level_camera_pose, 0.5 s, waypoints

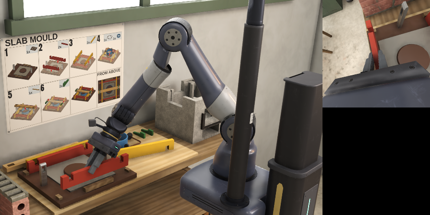R -210 779 1443, -47 76 -45, -70 -1 72, 15. Base. Camera 879, 2 35 94, 100 -4 0
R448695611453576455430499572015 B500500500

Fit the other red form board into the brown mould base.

R447697611454577455430500572000
